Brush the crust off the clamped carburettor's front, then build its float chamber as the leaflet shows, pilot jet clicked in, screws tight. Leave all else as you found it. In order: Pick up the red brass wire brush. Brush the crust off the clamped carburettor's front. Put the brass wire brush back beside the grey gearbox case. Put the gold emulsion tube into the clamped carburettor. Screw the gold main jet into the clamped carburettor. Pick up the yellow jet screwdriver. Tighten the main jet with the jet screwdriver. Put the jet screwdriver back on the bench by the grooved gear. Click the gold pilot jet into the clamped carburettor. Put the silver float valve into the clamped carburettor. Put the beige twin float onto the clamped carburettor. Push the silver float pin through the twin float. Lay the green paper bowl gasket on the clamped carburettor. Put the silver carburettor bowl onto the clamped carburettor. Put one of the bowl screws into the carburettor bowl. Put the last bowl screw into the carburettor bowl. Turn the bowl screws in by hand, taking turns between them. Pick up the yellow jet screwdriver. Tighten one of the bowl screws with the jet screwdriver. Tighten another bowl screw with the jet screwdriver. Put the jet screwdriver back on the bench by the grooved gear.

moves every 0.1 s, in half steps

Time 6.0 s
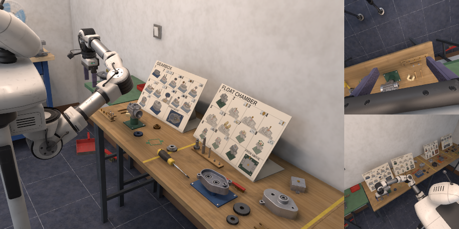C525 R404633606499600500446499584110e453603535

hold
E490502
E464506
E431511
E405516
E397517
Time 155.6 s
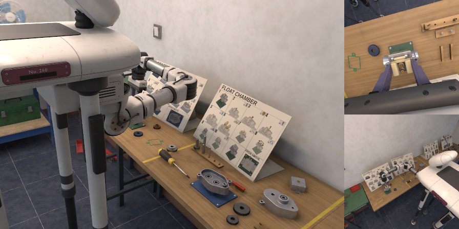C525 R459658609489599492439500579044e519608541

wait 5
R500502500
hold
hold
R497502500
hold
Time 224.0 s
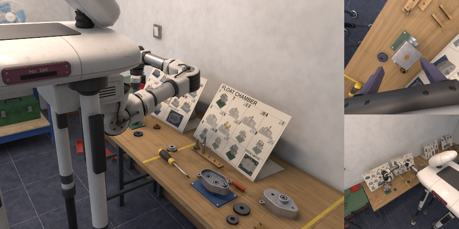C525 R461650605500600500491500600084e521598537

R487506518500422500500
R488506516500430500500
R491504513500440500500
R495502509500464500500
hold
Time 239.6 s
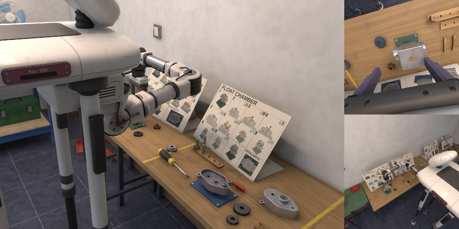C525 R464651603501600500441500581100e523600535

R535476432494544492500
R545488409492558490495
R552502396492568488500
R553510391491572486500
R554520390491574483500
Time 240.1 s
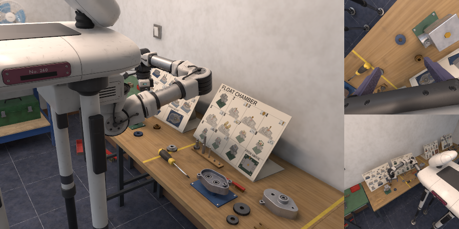C525 R475649582507599492487509599100e532593519

R554526390492572482500
R554536390493572480495
R554542390495570479500
R553550391496570478495
R550556394497568476500
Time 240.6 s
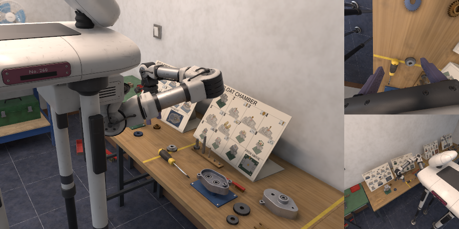C525 R487657557515597481543511590085e538588498

R549564401500566476495e512500430
R544566413502558477500
R531562436501536484495
R519550464
R509530484499502499495
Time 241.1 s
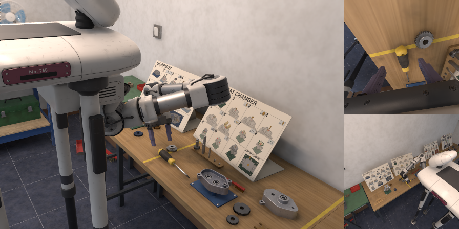C525 R498674535521594473579500561075e541590485

hold
R500500500500500500495
hold
R499500501500500500495
hold
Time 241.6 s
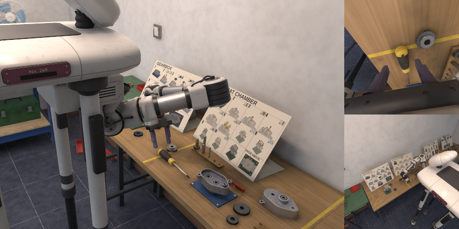C525 R498675535521594473579500561060e541590485

R500500500500500500495
hold
R500500500500500500495
R504510498
R511526497500502500495
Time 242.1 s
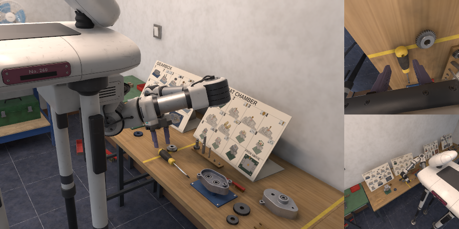C525 R498676535521594473579500561050e541591485

R515540492
R514544491
R511544488
R508540488
R505528491
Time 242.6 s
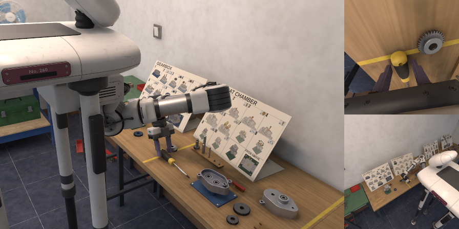C525 R502686532521594472580500560045e542596484

R504514496
hold
R500500500
hold
R500498500501500501460
R500500500501500501460
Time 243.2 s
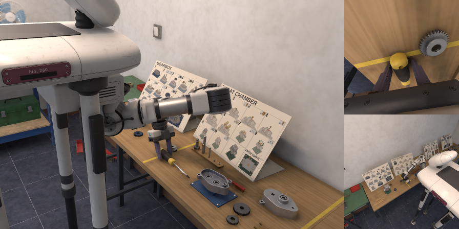C525 R502688532521594473580500560045e543597483

R500500500500500500460
hold
R500500500500500500466
hold
R500500500
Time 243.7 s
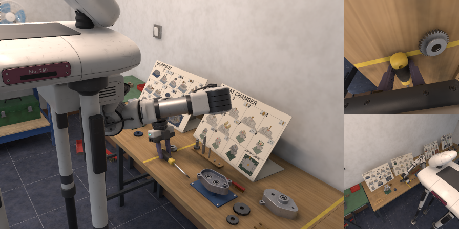C525 R502688532520594473580500560032e543597483

hold
hold
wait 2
R500472500
R499444501499500501500
R489422509494492513500
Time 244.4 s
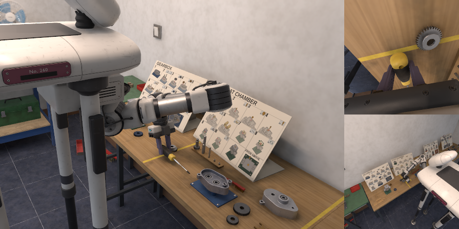C525 R502683532520594473580500560032e542594482

R477416517489480527500e495480487
R465418527484468542500e500502503
R458424532481462550500e505520518
R452430535483460557500
R451436536486458560500
